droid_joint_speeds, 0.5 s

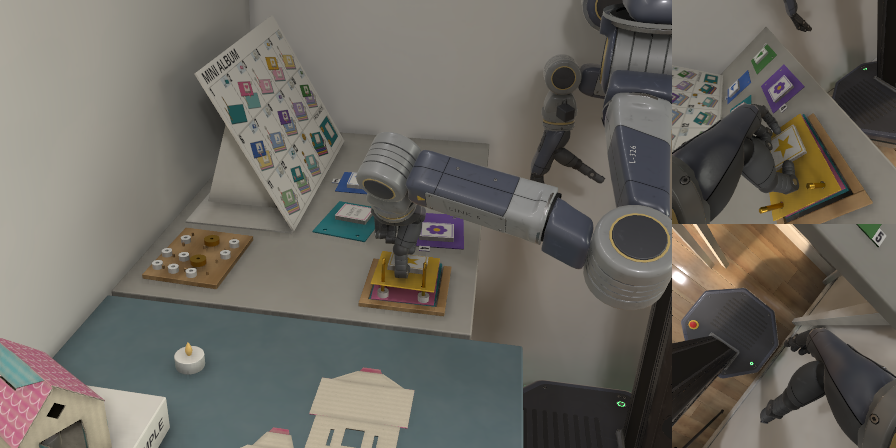R joints 2 -45 -4 143 2 -101 0, 102 -169 762, -65 4 -76, 76 7 -64, 96, tips 15 -12 123, 21 106 124, 4 106 125, -13 107 122, -28 104 102. L joints 80 61 -86 97 97 -88 -75, 374 269 820, 0 0 -100, 1 100 0, 28, tips 16 -18 107, 16 -77 108, 6 -45 63, -10 -43 56, -22 -42 51. Torso joints 509. Base. Camera 273 1249 1401, 19 -87 -46, -98 -21 0

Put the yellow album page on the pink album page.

[0.00, 0.00, 0.00, 0.00, 0.00, 0.00, 0.00, 0.00, 0.000, 0.000, 0.000, 0.000, 0.000, 0.000, 0.000, 0.000, 0.000, 0.000, 0.000, 0.000, 0.000, 0.000, 0.000, 0.00, -0.01, -0.01, -0.01, -0.01, 0.00, -0.01, 0.67, -0.002, 0.021, 0.004, -0.004, -0.023, 0.012, 0.000, 0.000, 0.000, 0.000, 0.000, 0.000, 0.000, 0.000, 0.000, 0.000, 0.000, 0.000, 0.000]
